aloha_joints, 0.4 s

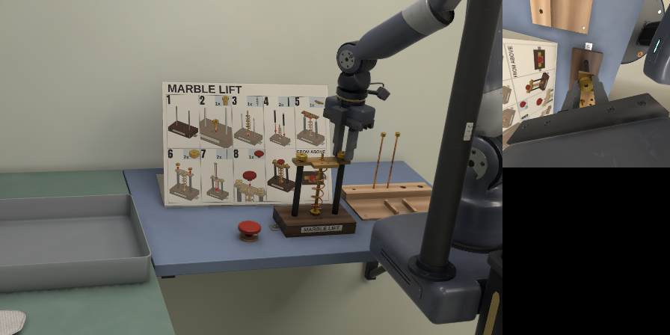R joints -30 19 110 0 51 94, 347 169 184, 0 0 -100, -90 -44 0, 24. Torso joints 531. Base. Camera -1136 889 805, 87 -30 -38, -29 -95 9
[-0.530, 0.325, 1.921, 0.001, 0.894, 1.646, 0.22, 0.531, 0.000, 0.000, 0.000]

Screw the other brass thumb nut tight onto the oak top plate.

[-0.530, 0.326, 1.920, -0.002, 0.894, 2.501, 0.36, 0.531, 0.000, 0.000, 0.000]
